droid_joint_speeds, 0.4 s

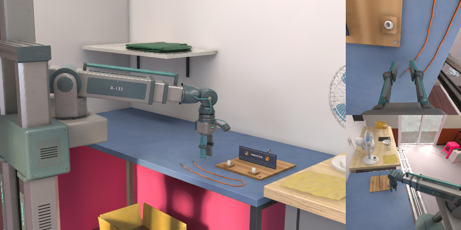R joints 27 82 32 42 0 -82 47, 521 -240 52, 0 0 -100, -96 -28 0, 30. Torso joints 702. Base. Camera -646 -1676 622, 56 80 -22, 82 -57 0

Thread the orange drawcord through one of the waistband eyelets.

[-0.05, -0.02, -0.018, -0.019, 0.00, 0.02, 0.78, 0.69, 0.000, 0.000, 0.000, 0.000]
